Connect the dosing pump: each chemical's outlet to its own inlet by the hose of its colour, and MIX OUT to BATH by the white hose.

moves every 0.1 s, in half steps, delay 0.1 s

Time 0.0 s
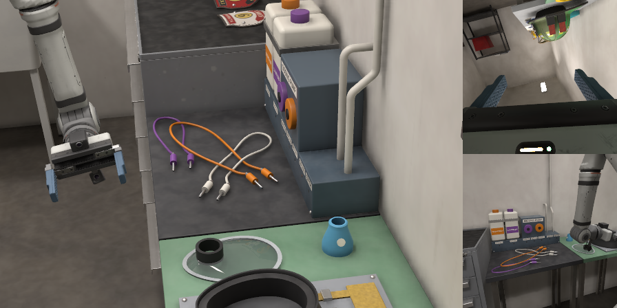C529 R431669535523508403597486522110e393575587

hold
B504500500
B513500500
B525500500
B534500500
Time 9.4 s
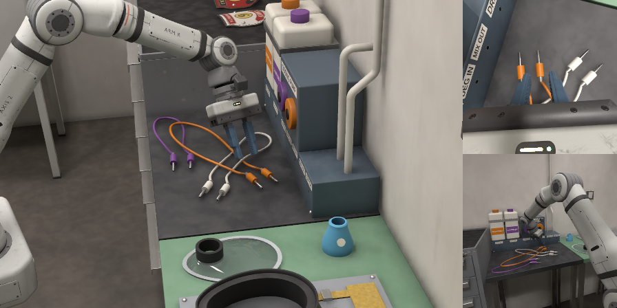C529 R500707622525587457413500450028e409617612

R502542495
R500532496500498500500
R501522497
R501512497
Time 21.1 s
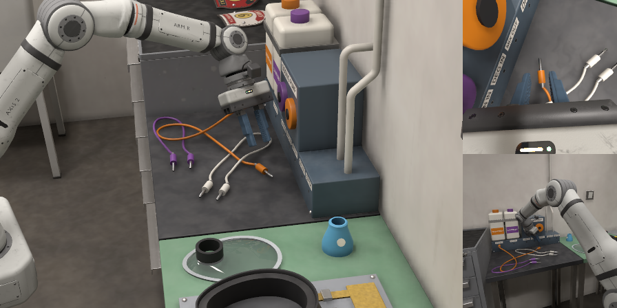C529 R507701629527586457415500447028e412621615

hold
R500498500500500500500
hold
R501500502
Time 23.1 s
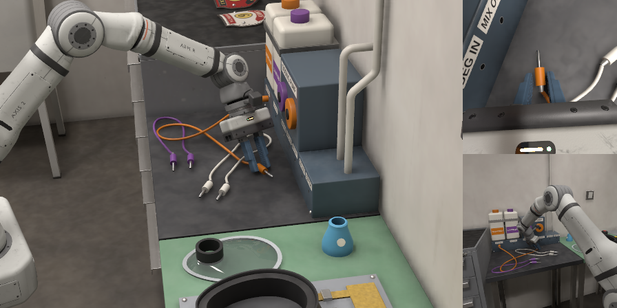C529 R508717629529586458417500444015e416626617

hold
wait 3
R499492498500494500500
R500484500500486500500
R501468502500474500500
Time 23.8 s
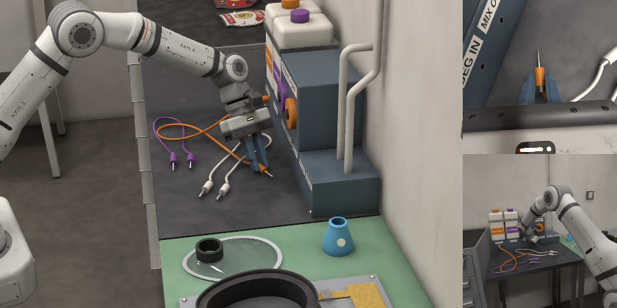C529 R508716629530586458418500442014e415624616

R501460504499462498500
R500458504499450498500
R500464506499440498500
R501476508499436498500
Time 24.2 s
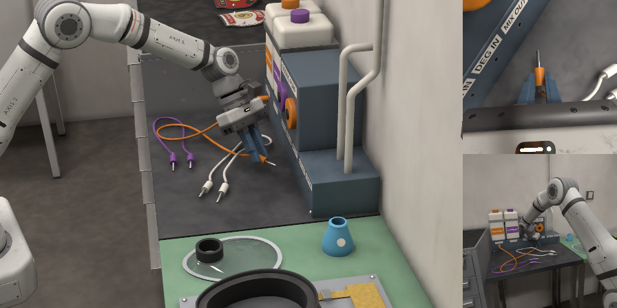C529 R508709630541585468438500422014e408617612

R501486508499434498500
R501492508499432498500
R502494510500434500500
R503498508500440500500
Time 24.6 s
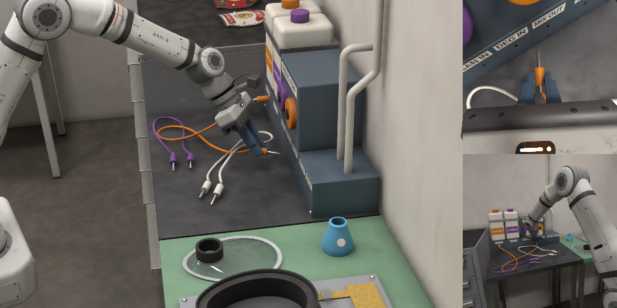C529 R508706632553584489479500402014e402611606

R503502508502448499500
R503504503501460497500
R503502501499474498500
R501502502500486500500
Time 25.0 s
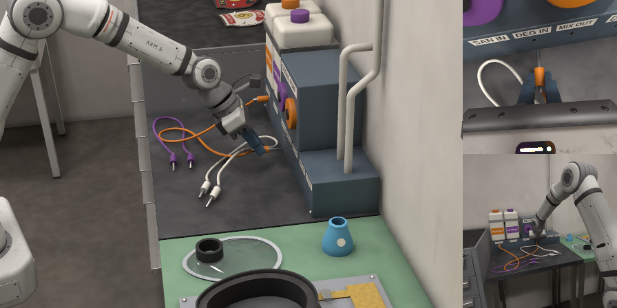C529 R509706633554584506509501400014e401610603

hold
hold
hold
hold
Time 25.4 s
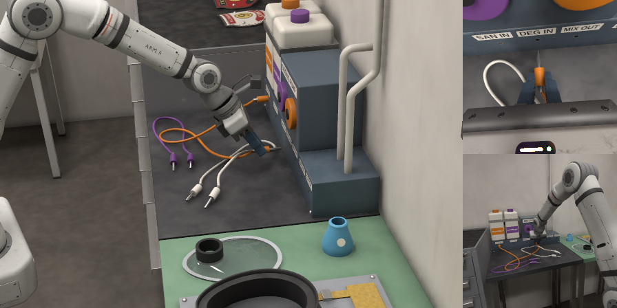C529 R509707633554584509515501401014e402610602

R504496499497500503500
R508494499
R511496500497500503500
R513500500
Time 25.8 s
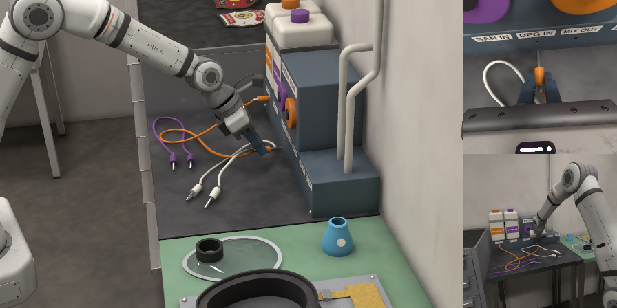C529 R510706633553585508515500401014e403611603

R513500501
R513500501
R513498501
R515498501
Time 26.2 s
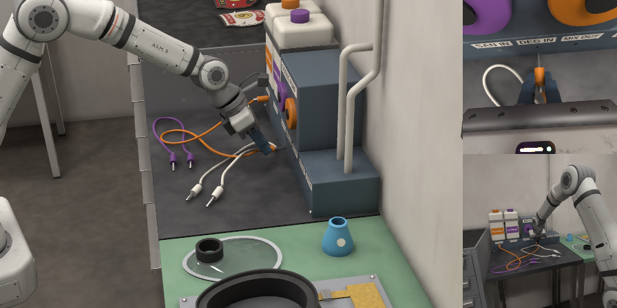C529 R512706633552585507515499401014e405612603

R518500502
R520500503
R525502504
R525500504501500497500
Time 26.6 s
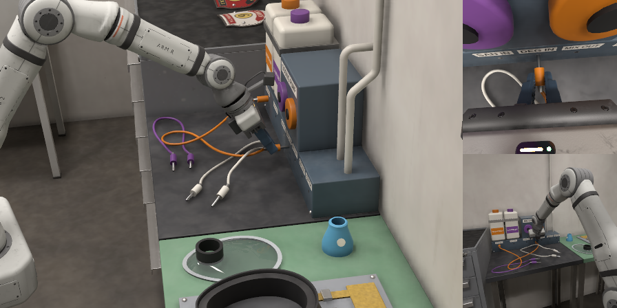C529 R515706634552585507515499401014e407613604

R531500503
R529500504
R536500504500500496500
R543500506
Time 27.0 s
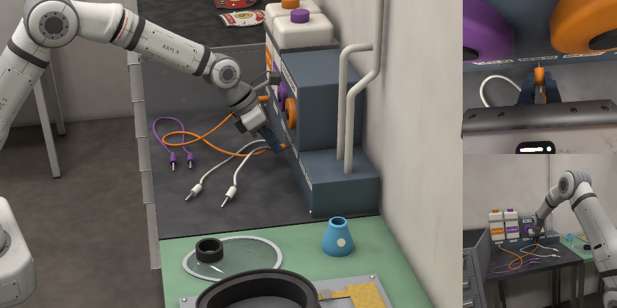C529 R518706634551585507515499401014e409615604

R540500504
R531500503
R533500503502500493500
R531500503
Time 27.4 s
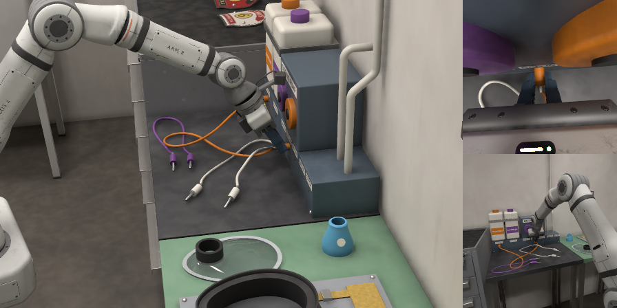C529 R520706635551585507515499401014e411617605

R522500502502500493500
R513500501502500495500
R506500500501500497500
R502500499
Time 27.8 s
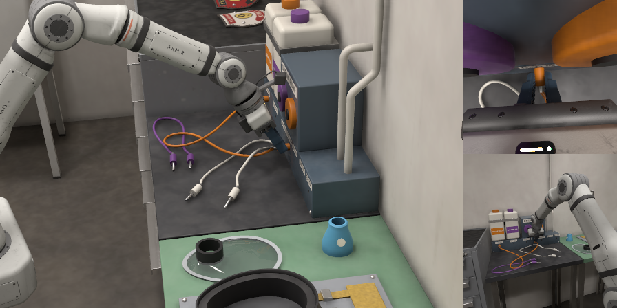C529 R520706635552585507515499401014e411617604

R500500500
hold
hold
R500500500499500498514
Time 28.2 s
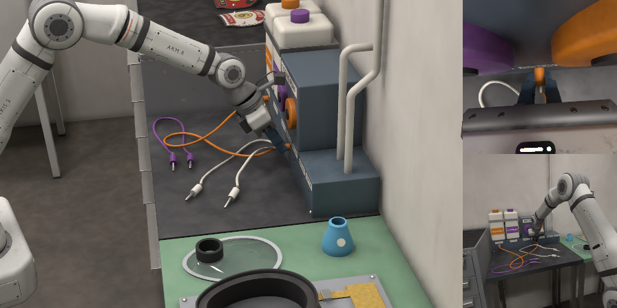C529 R520706635552585507515499401014e410616604

hold
hold
R502498499
hold
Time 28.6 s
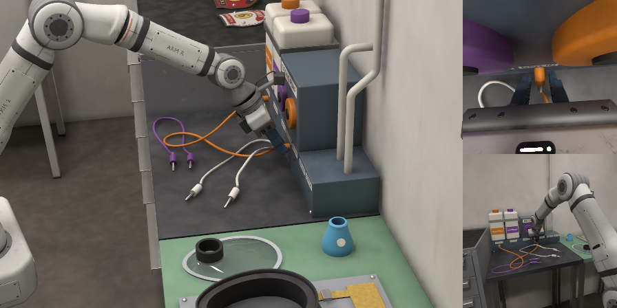C529 R521706635552585507515499401028e410616604

hold
R496496500
R491490499
R485478499500502500500
R478468499500506500500
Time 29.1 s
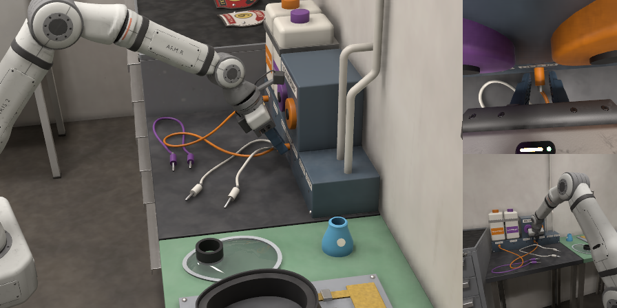C529 R520705635552585507515499401028e409615604

R467464502500516500500
R455466506500528500500
R443474513500544500500
R436484517500558500500
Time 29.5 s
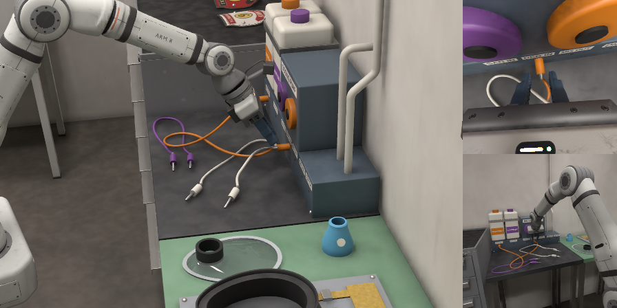C529 R512698635553585500501499400028e401610605

R430494519500568500500
R427498521500572500500
R427500521500574500500
R427498523500572500500
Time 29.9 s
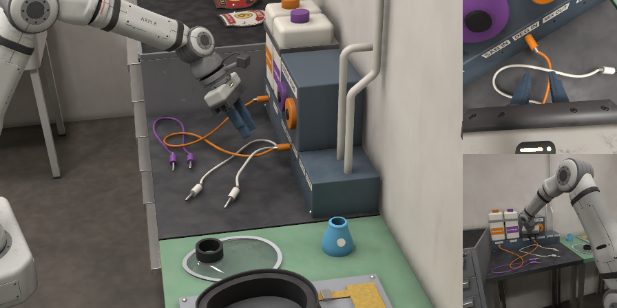C529 R498697639547585477457500410028e397609612

R427500523501572502500
R425500521501572502500
R425502521500574500500
R425506521500574500500
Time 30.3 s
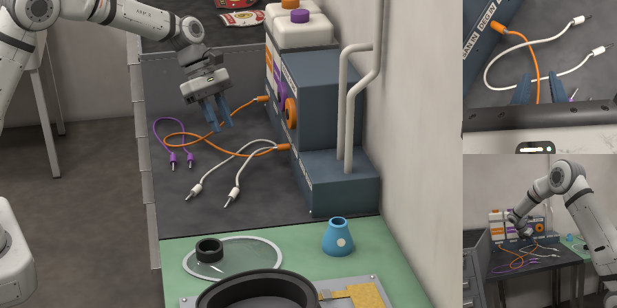C529 R483697643530586458419499441028e396612618

R429508522500570500500
R437506519502562499500
R450506514500548500500
R465504509500534500500
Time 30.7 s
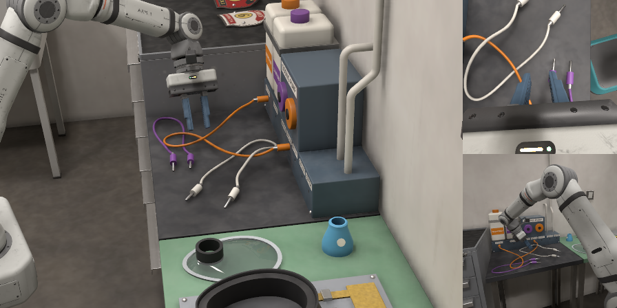C529 R470699647509586449401500483028e398614623

R481502505500518500500
R492500503500508500500
hold
hold
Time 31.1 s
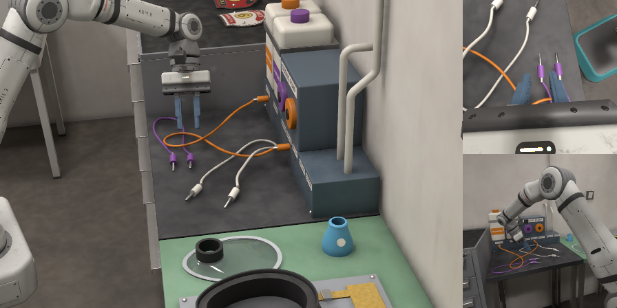C529 R466699648503586448400500495028e398615623

hold
R499508498
R500520496
R501536491
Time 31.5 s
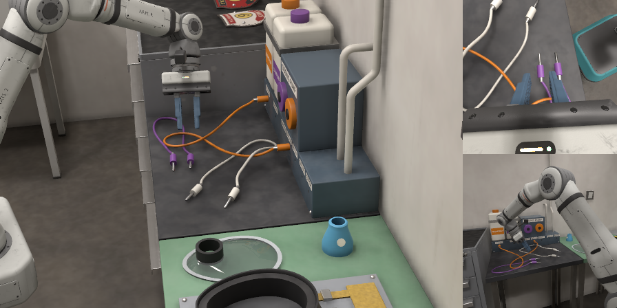C529 R466699648502586448400500495028e398615623

R500548489501502502500
R500556487
R500556487
R500548487
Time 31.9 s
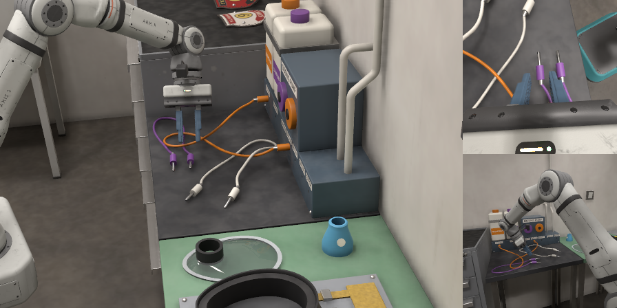C529 R466708646501586449400499496028e401617624

R500538489
R499524492
R499514496
R499506498
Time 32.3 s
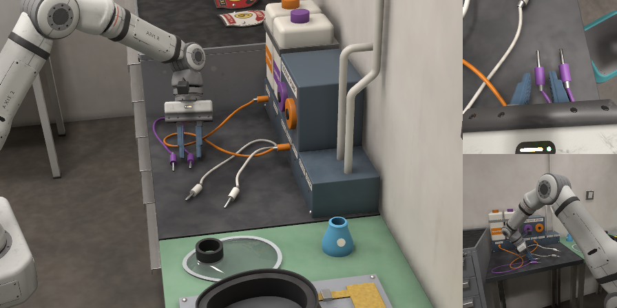C529 R466717644501586449400499496028e403619625

hold
R500500500500500500472
hold
hold
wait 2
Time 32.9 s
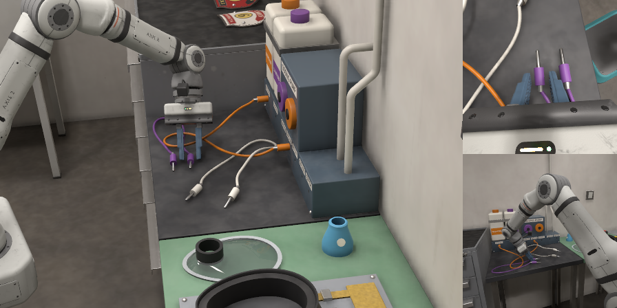C529 R466717644501586449400499496025e403619625

hold
hold
hold
hold
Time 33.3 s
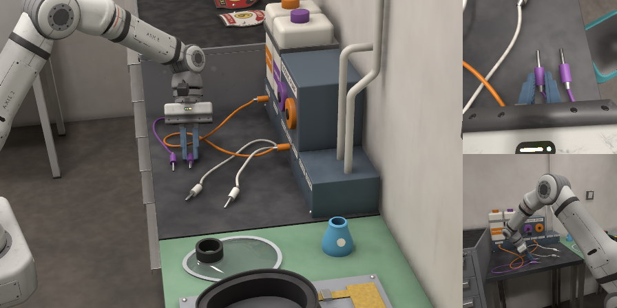C529 R466717644501586449400499496014e403619625

hold
R503494501500494500500
R506484504500486500500
R512470510500472500500
R520460514500460500500
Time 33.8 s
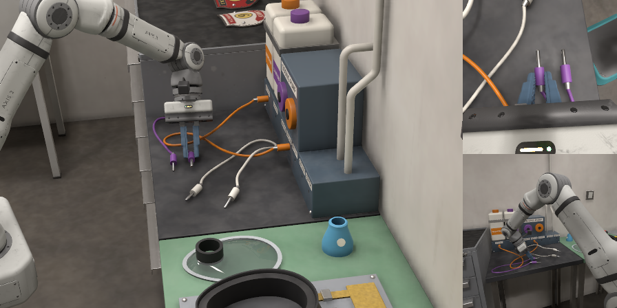C529 R468714645506586449401499487014e401617625

R527456522502450499500
R535460530502442499500
R541470536499438498500
R544484539499438498500
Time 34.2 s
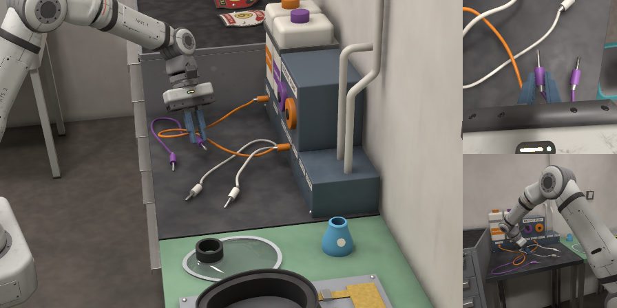C529 R473707649522586454410500455014e397614623

R548492542500438500500
R548494544500438500500
R550494543500438500500
R549496541502438499500
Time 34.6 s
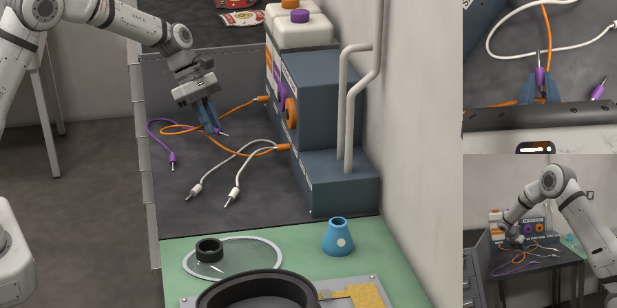C529 R482706658540586467437499422014e396613623

R548496542502438499500
R548496542502438499500
R549498540500440500500
R549500535500442500500
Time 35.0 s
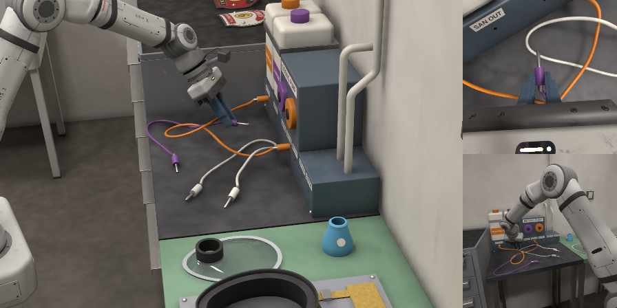C529 R493705667551585490480500402014e398614622

R545504528500448500500
R538506522502456499500
R528508513502470499500
R518504508500480500500
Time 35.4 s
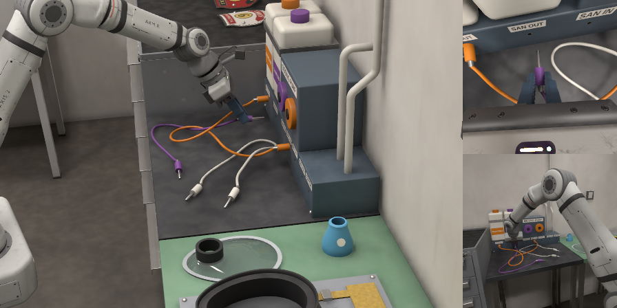C529 R501706672552585506510501401014e402616621

R508500504
R503500501500496500500
hold
hold
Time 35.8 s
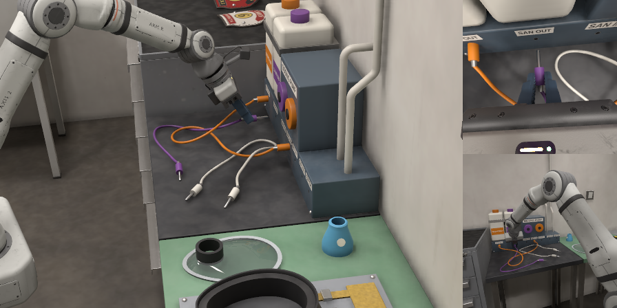C529 R502706673552585508515500401014e403616620

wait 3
R503500501499500503500
R506500504498498505500
R512500504
R513500501
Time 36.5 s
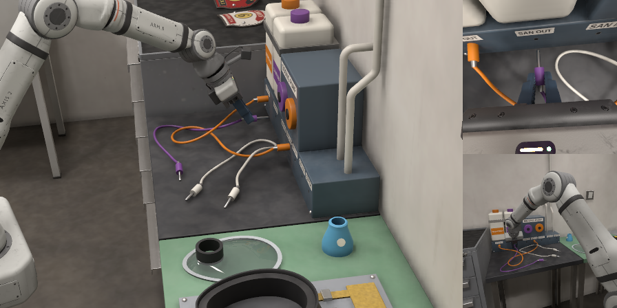C529 R503706673550586507515500401014e404617621

R513500501
R513498501
R513498501
R513500501
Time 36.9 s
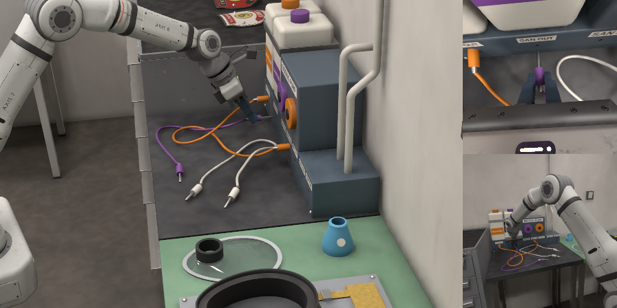C529 R506706674550586507515500401014e406619622

R516500503
R520500503
R527500503
R527502503
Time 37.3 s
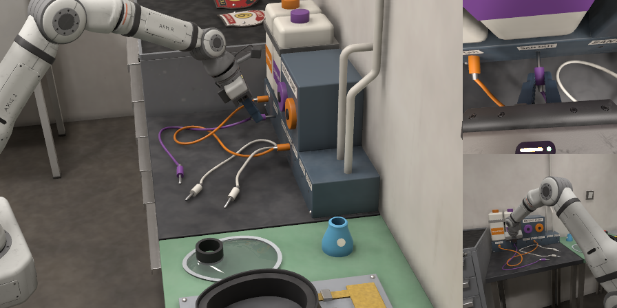C529 R508706674550586507515500401014e408620622

R527500503501500497500
R534500505502500495500
R531498503
R538498505502500493500
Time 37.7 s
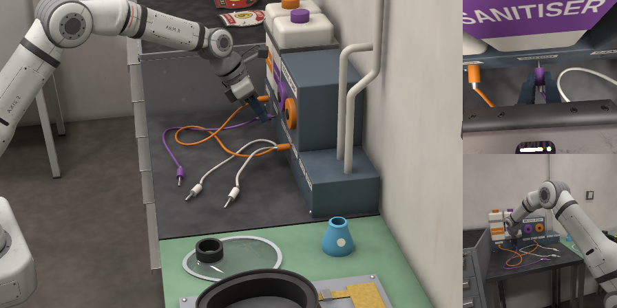C529 R511706674549587507515500401014e411624623

R543500506
R543500506
R533500503
R525500504
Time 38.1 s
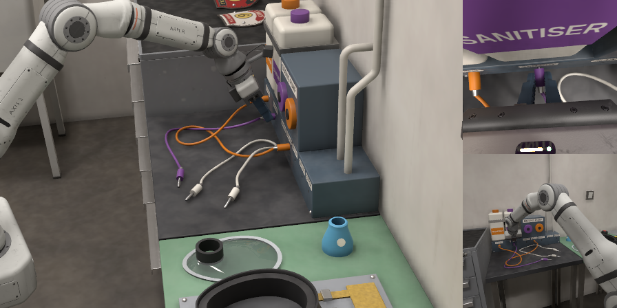C529 R514706675549587507515500401014e412625624

R515498501
R504498500500500496500
R497498499
R491498499500500500500
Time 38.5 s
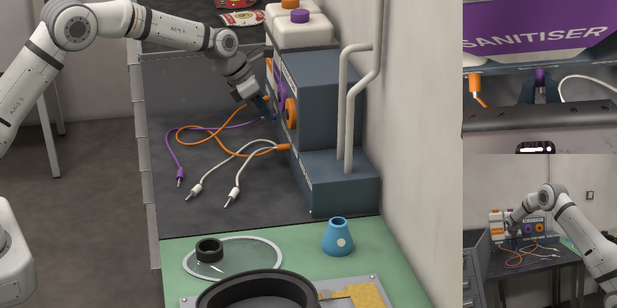C529 R515706675550586507515500401014e412624623

hold
hold
hold
R493498498501500502514
R496498500
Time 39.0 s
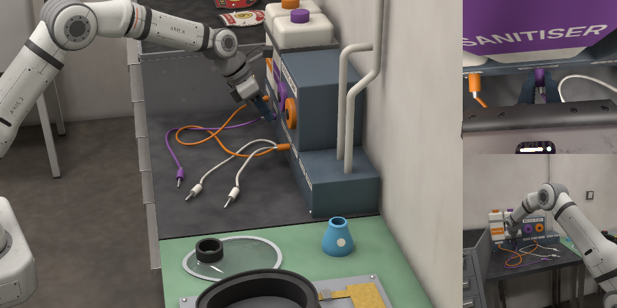C529 R515706675550586507515500401014e411624623

hold
hold
R496494500
R490484497
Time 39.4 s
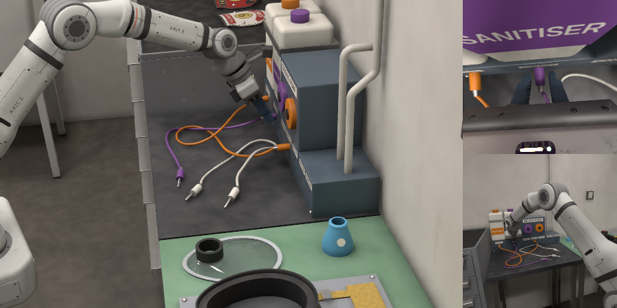C529 R514706675550587508515500401028e411624623

R481472494499504498500
R472464487499510498500
R459464475500526500500
R447470462500540500500
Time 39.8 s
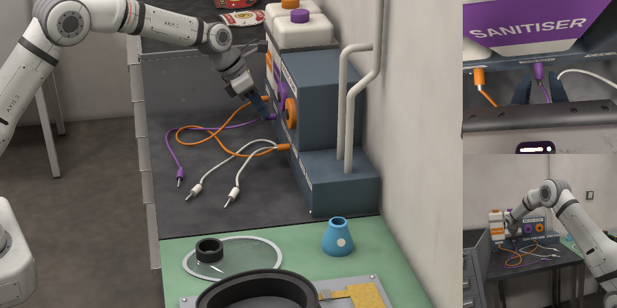C529 R510701673551586505510500401028e406619621

R439482450498556501500
R434490441498568501500
R431496434498576501500
R428498433499576498500
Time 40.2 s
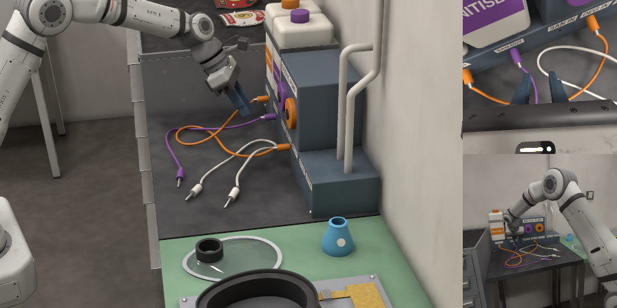C529 R498697663548586485471500404028e399614620

R427498431499576498500
R427500431498578501500
R426502433498578501500
R426504433498576501500
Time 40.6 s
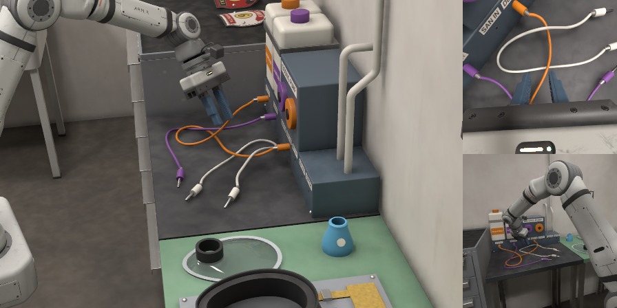C529 R484697649535586463427500432028e395611618

R426504433498576501500
R429506435498576501500
R435508441500570500500
R442506447500560500500
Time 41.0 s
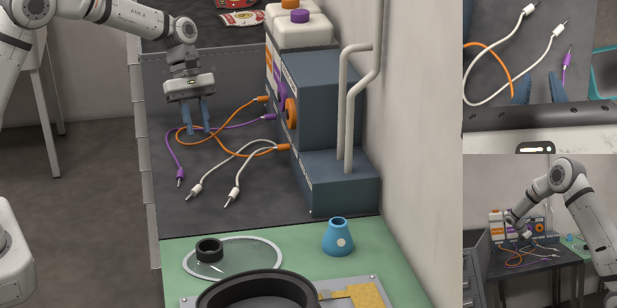C529 R470698636512586450403500477028e394609615

R458504462500544500500
R474502476499528503500
R488502490499514503500
hold
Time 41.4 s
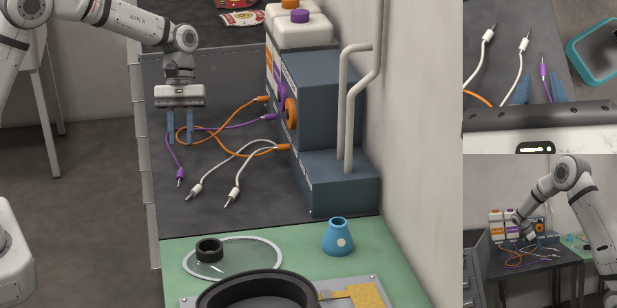C529 R462699629497586449400500504028e394608613

hold
hold
R501508497502500499500
R500518496506500498500
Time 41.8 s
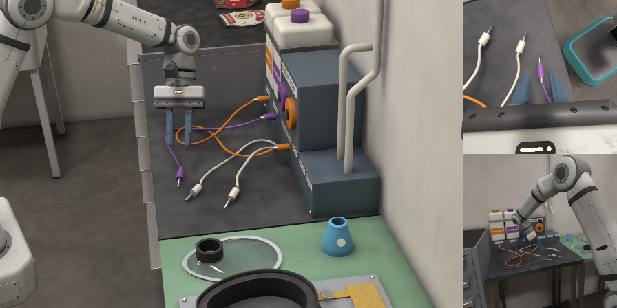C529 R462700628497586449400499506028e394609613

R499534492510500498500
R497548492513500500500
R498556490511500500500
R498558490510498498500
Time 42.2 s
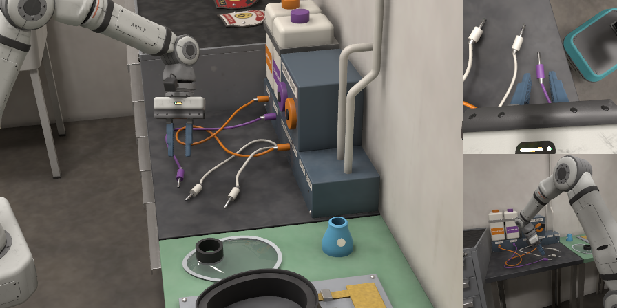C529 R462709627497589455400499506028e395609612

R498548488
R498536490504500500500
R500522494
R500514496
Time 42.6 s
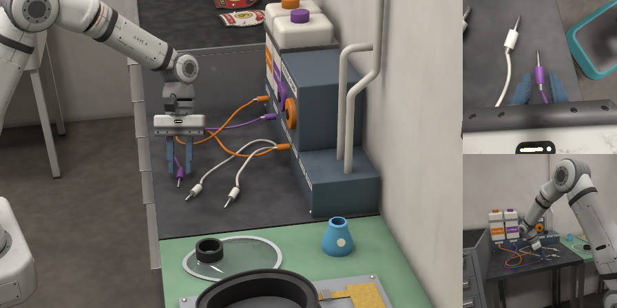C529 R462717625497591458400499505028e398610612

R499506498
hold
hold
R500500500500500500472
hold
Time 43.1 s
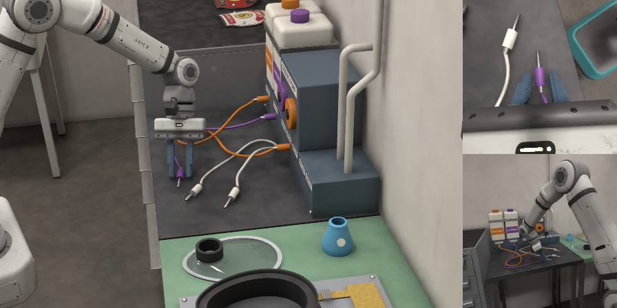C529 R462717625497591458400499505028e398610612

hold
hold
hold
hold
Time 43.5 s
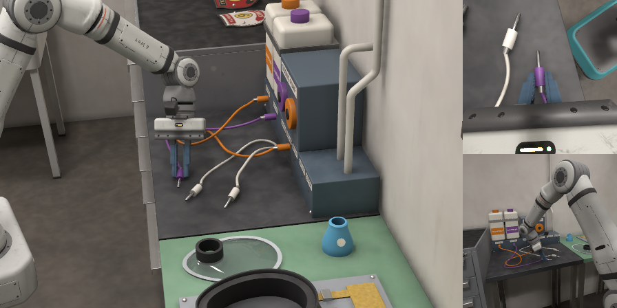C529 R462717625497591458400499505014e398610612

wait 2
R503492501500494500500
R506484504499486498500
R514468508497476499500
R519458510496464500500
R529452515496454500500
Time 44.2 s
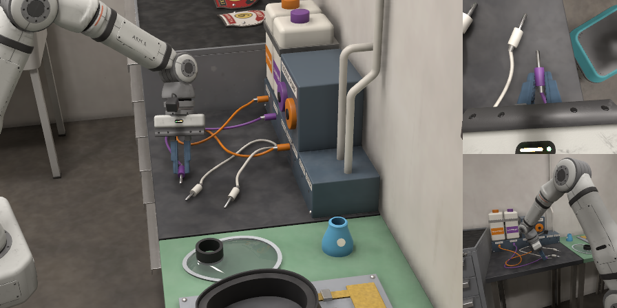C529 R464713626503590457400500494014e395608611

R537452518496446500500
R545464524496442500500
R550478526495442498500
R555488529497440497500
